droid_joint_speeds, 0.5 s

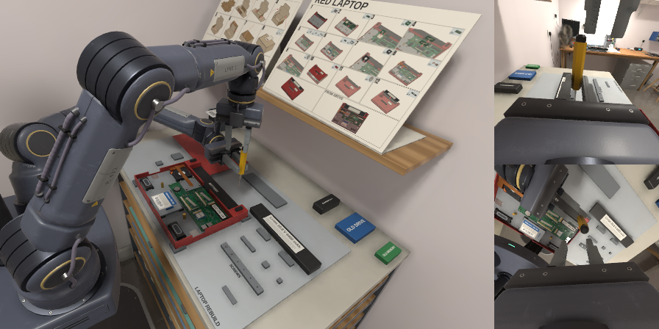R joints -16 30 7 72 -22 86 -19, 506 -125 258, 0 0 -100, 70 -72 0, 36. L joints 26 76 62 84 12 36 -101, 537 -108 168, 0 -100 -7, -100 0 0, 19. Torso joints 458. Base. Camera 134 -632 620, 53 64 -55, 81 -58 10

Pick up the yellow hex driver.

[0.05, 0.16, 0.07, -0.33, -0.05, 0.17, -0.53, 0.67, -0.02, 0.11, 0.06, -0.03, 0.01, -0.02, -0.08, 0.87, 0.000, 0.000, 0.000, 0.000]
